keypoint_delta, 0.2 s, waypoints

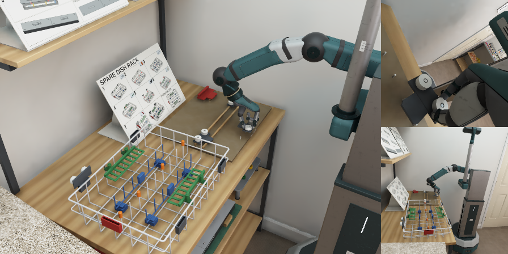R 235 920 1284, -1 99 -17, 99 -1 -15, 8, tips 14 31 124, 15 65 125, 7 45 63. Base. Camera 998, 0 58 81, 100 0 0

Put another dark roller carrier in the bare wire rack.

R496519490508500495491501499t504526490i505473489m500500500 B500500500
